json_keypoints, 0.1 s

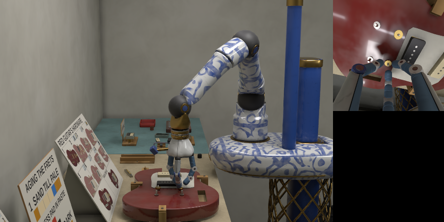R 353 378 82, 0 0 -100, -23 -97 0, 21, tips 0 -21 149, 15 9 147, -15 9 147. Base. Camera 387 1869 600, 1 -98 -19, -100 -1 -1
{"arm": {"points": [353.8, 377.9, 201.5, 358.0, 397.6, 81.4, 348.7, 357.5, 81.6], "thumb": [0.0, -21.3, 148.6], "index": [14.6, 9.2, 147.1], "middle": [-15.1, 8.5, 147.0]}, "base": [0.0, 0.0, 0.000]}

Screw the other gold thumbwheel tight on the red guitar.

{"arm": {"points": [354.0, 378.2, 206.8, 357.6, 396.3, 86.7, 349.0, 359.1, 86.9], "thumb": [0.0, -18.1, 147.4], "index": [14.3, 8.7, 147.2], "middle": [-14.8, 8.4, 147.0]}, "base": [-0.1, 0.1, 0.000]}
